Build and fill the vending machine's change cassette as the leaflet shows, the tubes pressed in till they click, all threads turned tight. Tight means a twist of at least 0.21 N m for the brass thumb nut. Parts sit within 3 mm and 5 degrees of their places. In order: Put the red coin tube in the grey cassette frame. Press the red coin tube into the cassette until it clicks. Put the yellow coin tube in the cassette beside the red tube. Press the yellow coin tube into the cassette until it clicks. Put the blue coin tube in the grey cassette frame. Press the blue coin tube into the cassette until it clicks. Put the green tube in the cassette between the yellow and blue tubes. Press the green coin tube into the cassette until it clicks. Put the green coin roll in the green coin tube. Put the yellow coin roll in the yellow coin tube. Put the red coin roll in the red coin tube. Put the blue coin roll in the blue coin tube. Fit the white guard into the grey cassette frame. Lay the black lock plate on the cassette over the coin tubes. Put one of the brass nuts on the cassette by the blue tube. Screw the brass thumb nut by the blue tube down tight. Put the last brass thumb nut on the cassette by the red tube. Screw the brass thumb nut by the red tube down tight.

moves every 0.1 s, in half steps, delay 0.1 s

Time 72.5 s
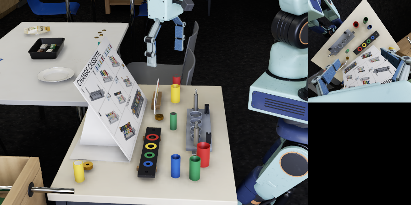C527 R508606534500600500447500415138e587506555

hold
B499501504
B496504515
B491508531
B487512545
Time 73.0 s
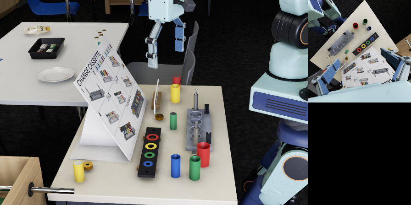C527 R509606530501600500450500414138e588506553

B484515557
B481516565
B479517571
B479518571
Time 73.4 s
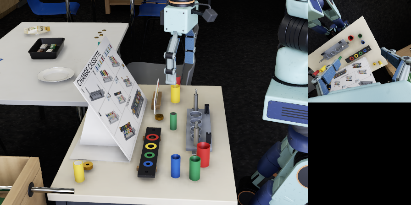C527 R519607502501600500466501406138e591506541

B480518569
B482516563
B484513556
B488511544
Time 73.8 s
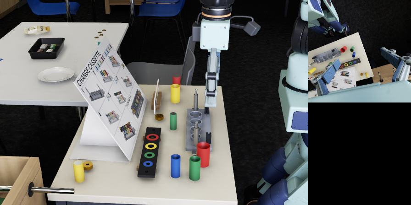C527 R536606474500600501485501401138e599506526

B492507529
B496504514
hold
hold
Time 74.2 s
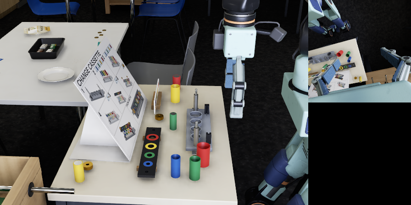C527 R544606464500600501493501400138e604506520

hold
hold
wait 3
R499502502500498500500
R495508506500492500500
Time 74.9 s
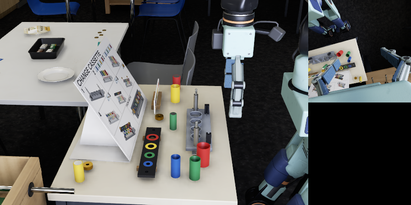C527 R543606464500600500493500400138e604506520

R489514515500486500500
R486520522500480500500
R483526527500476500500
R482532534502470501500
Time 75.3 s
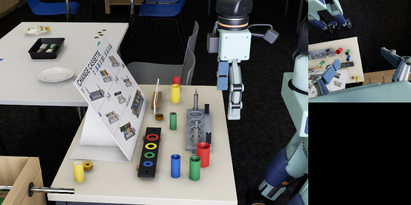C527 R541610468500600500505500400138e603506520

R480536539502464501500
R480538544500458500500
R480542550500456500500
R480546554499452502500e483502512
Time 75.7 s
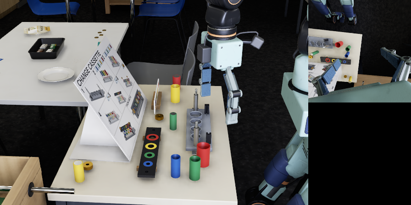C527 R536618477501600501533500406138e601507520

R483546558501450503500e482502516
R487546562502448501500
R492546562500446500500
R494546561500448500500
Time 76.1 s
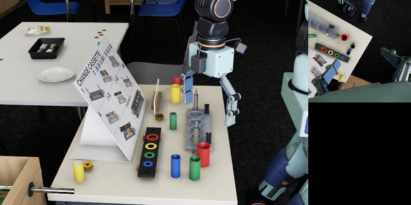C527 R533628489500600501566500425138e597507522

R499544561502450501500
R502540558502450501500
R505536553500454500500
R507534547500456500500
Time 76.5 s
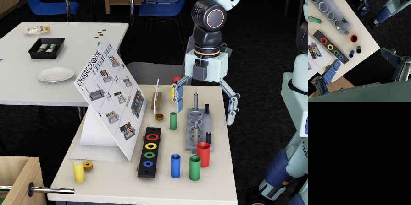C527 R532638502500600500589500455138e594508524

R508530541502462501500e488502517
R509526537502466501500
R507520532500472500500
R507516523500478500500
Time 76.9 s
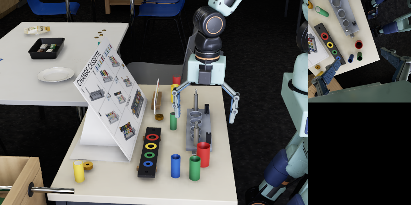C527 R534643510500600500598500479138e591508527

R506510516500484500500
R504506511500490500500
hold
hold
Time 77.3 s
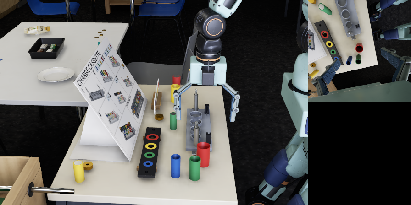C527 R535646514500600500600500492138e590509528

hold
R499514502
R501530503502498501460
R501542503502498501460
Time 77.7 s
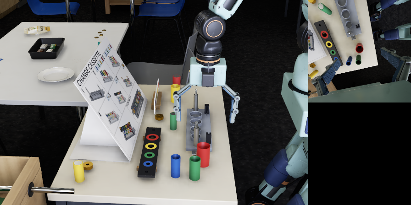C527 R535648515500600500600500492138e589509528

R502546501500500500460
R502542501500500500460
R500532500500500500460
R500516500500500500462
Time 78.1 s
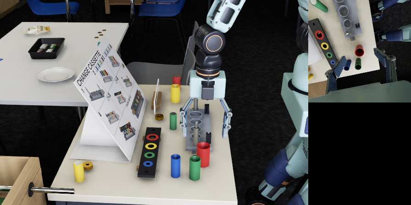C527 R535657515500600501600500493095e581512526

hold
R500500500
hold
hold
R499518497
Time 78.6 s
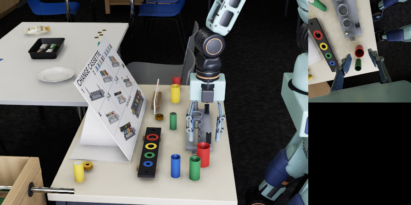C527 R535659515500600501600500493064e579513526

R496534494498502499487
R495542496
R498538499
R502522501
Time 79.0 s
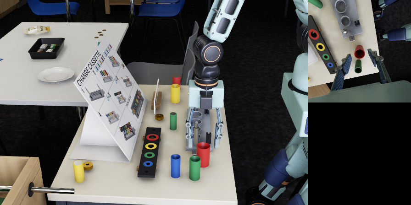C527 R535665514501600500600499492058e573516524

hold
hold
R500500500499500502482
hold
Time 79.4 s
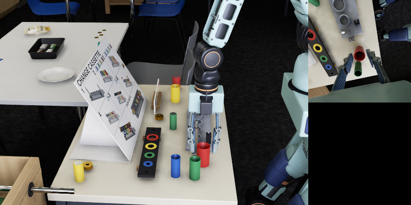C527 R535667514500600500600500492051e571518524

hold
hold
hold
hold
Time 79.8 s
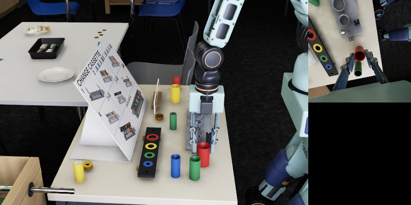C527 R535668514500600499600500492038e571518524

R500478500
R501454503
R511436520
R517434541
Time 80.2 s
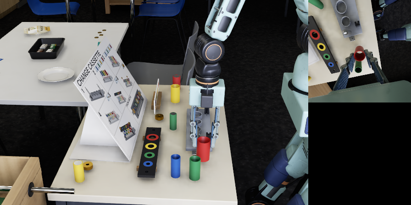C527 R535661515499600499600501492038e575515525

R525452566
R532476585
R533492592
R529498596
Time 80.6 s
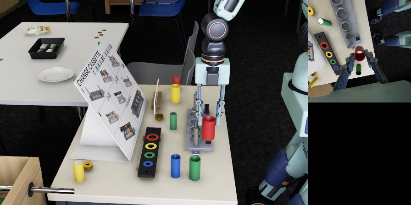C527 R540652530499600499600501492038e588509533

R521500599503500499500
R514502599
R502502597
R490500599
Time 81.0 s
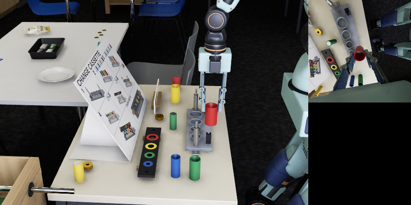C527 R544652551500600499600500492038e591508540

R480500598
R474502596
R471510592e460520535
R473518584e456524535
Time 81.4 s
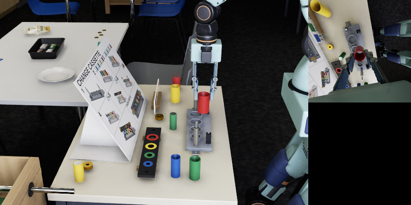C527 R540652570500600499600500492038e586511548

R481526562
R490530533
R495520511
hold
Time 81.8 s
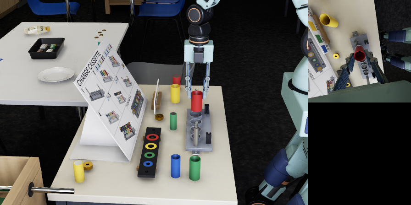C527 R535658583500600499600500492038e577516555

R500500500
hold
hold
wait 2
R500512496498500499500
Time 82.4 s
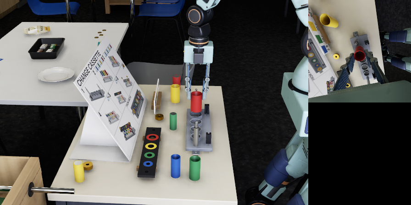C527 R535658583500600499600500492038e577516555

R500524491496500500500
R498530495
R501526498
R501516498
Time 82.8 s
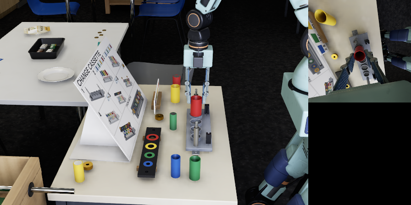C527 R535663582500600498600500492038e574518558

hold
hold
hold
R500502500500500500510
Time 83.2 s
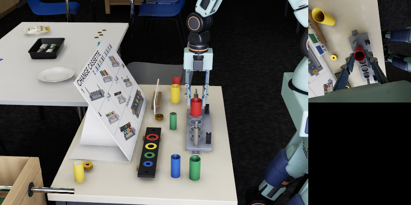C527 R535664582500600498600500492038e573519558

hold
hold
hold
hold
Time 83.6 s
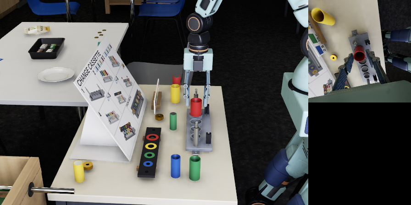C527 R535665582500600498600500492048e573519558

R500498500
R500486500
R500470500
R500466500
R500478500503500499500
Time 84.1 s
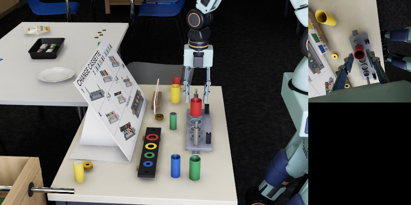C527 R535660582499600498600500492049e575517557

R500492500504500500476
R500502500503500499500
R500506500
R500508500
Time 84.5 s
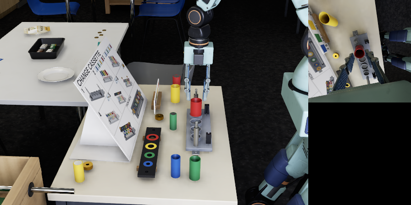C527 R535659582500600500600500492037e576516555

R500510500
R500516500
R500520500
R500526500
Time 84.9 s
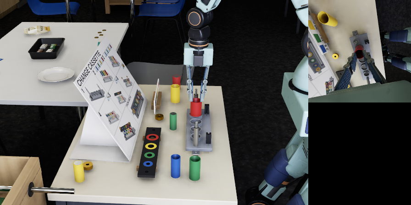C527 R535660582500600500600500492025e575517556

R500528500
R500532500
R500534500
hold
hold
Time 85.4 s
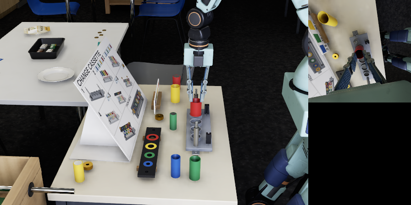C527 R535660582500600500600500492025e575517556

R500514500500500500504
R503494503
R512480523
R522470547500500500531
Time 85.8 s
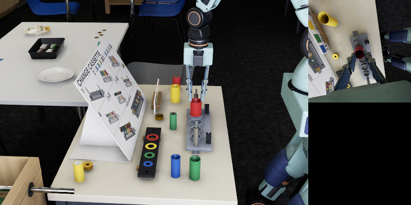C527 R535659583500600500600500492029e576517555

R516480575
R499494594
R470500596e470528541
R445500587
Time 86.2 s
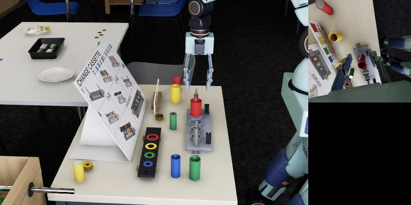C527 R537656600500600499600500492060e578517562

R429500580
R429504573
R445510558
R466518537
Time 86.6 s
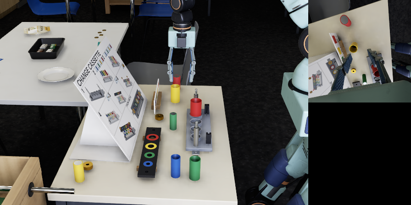C527 R522656617501600499600499492060e569526570

R484514517
hold
hold
hold
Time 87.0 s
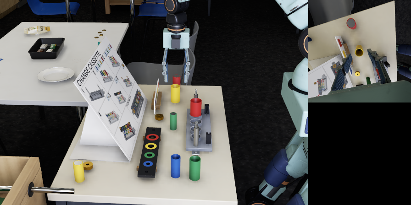C527 R519658620500600499600500492060e565531574

hold
R496518498
R495534498500500500487
R496542498
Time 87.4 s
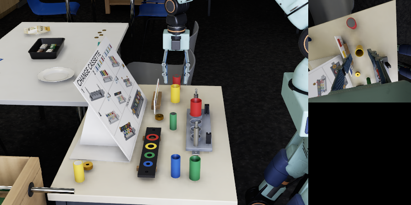C527 R518661620500600500600500492060e565531574

R500538500
R500522500
R500508500
hold
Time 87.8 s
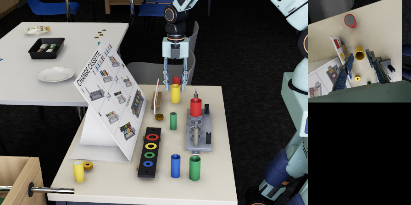C527 R518667620500600500600500492047e562535576

R500500500500500500482
R500500500
hold
hold
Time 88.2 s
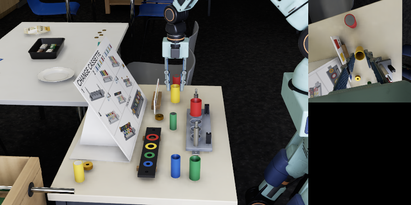C527 R518667620500600500600500492035e562535576

hold
hold
R500500500500500500494
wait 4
R500478500
R500452500
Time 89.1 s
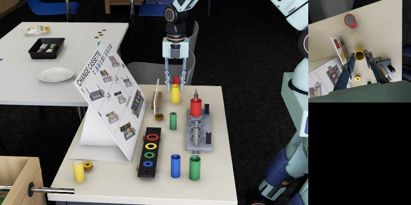C527 R518667620500600500600500492034e562535576

R500428500
R502414496
R506414476
R514426454
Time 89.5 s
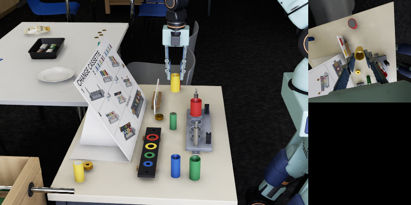C527 R518653619500600500600500492034e568528572

R521456428
R524484412
R526500404e525468445
R529502403
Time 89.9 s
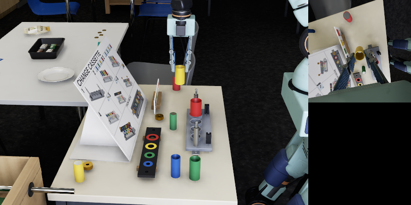C527 R522643606499600500600501492034e576518562

R529500403
R528500405
R528504405
R526514409
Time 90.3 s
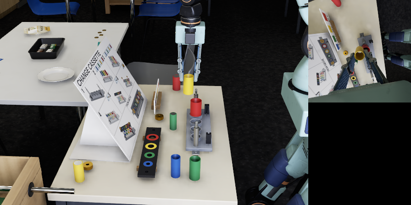C527 R529643585500600500600500492034e583512551

R521540430
R511564457
R505566480
R500550496
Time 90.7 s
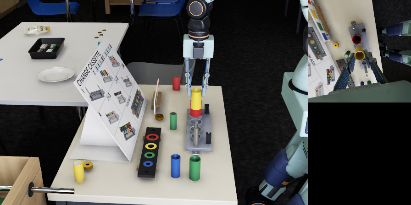C527 R534649570500600500600500492034e583511547

R502526501
hold
R500500500
hold
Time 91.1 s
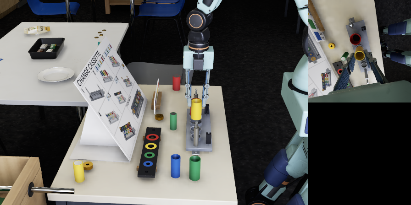C527 R534658569500600500600500492034e578514549

hold
hold
hold
R499512502499502502500
R499526502497502501500
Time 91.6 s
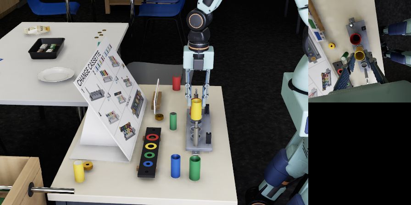C527 R534658569500600500600500492034e578514549

R500532500
R497528501
R500516500
hold
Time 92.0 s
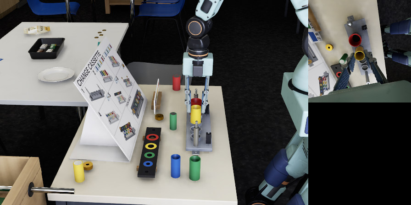C527 R534664569500600498600500491034e573517552

hold
R500502500500500500510
hold
hold
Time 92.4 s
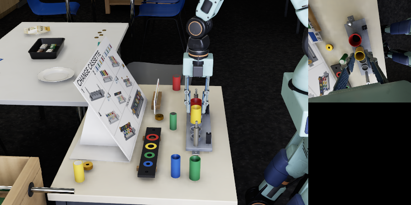C527 R534664569500600499600500491042e573517552

hold
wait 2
R500494500
R500480500
R500466500
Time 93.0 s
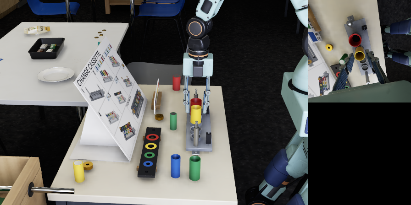C527 R534664569500600499600500491044e573517552

R500472500
R500486500503500499476
R500498500
R500504500
